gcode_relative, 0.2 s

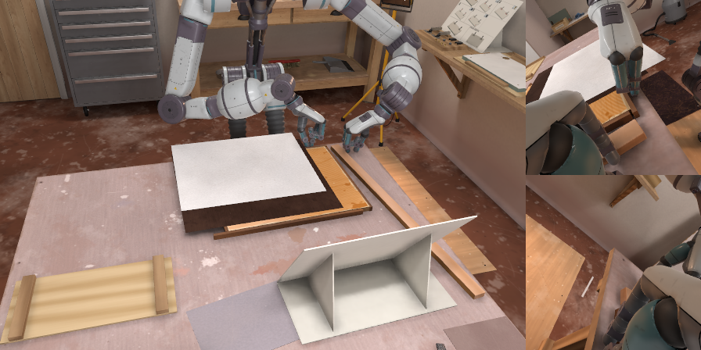R 353 123 783, 23 -6 -97, 20 98 -2, 0, tips 20 46 152, 27 62 154, 9 55 85. L 426 265 788, -8 -3 -100, -7 100 -3, 2, tips 21 -42 153, 24 -74 155, 9 -54 93. Base. Camera 1754 -424 1678, -79 20 -57, 24 97 2

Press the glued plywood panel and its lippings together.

T2 G91 G1 X-0.5 Y-2.6 Z0.4 A0.0 B0.0 C0.0 S2.3
